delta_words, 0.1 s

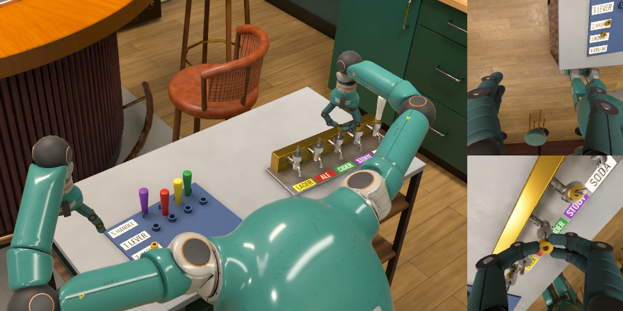R 380 1199 1669, 2 100 -3, 94 -3 -33, 12, tips 0 -16 129, 12 12 131, -12 14 131. L -322 1028 992, 1 100 0, 87 -1 50, 126, tips 0 75 145, 12 -74 147, -12 -74 147. Base. Camera 1335, 2 62 78, 100 -4 0

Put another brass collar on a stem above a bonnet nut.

R down 5 close 12t500505498i500498499m500493496
